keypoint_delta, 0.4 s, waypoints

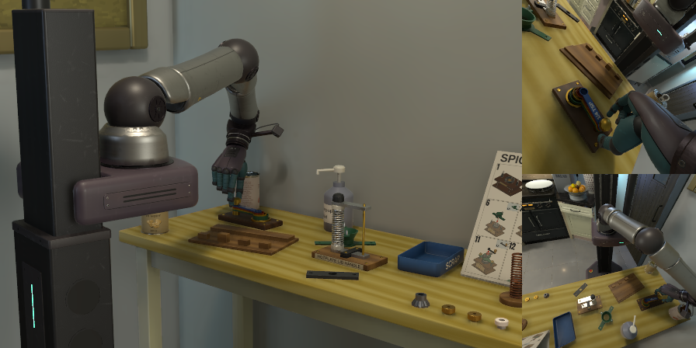R -68 455 1971, -1 100 0, -32 0 -95, 22, tips 15 21 124, 15 73 125, 7 43 74, -10 40 66, -21 39 59. Base. Camera 1281, 0 19 98, 100 0 0

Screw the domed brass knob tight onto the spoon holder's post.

R503499499490500506511500493t500499500i500501500m500500500r500500500l500499500 B500500500
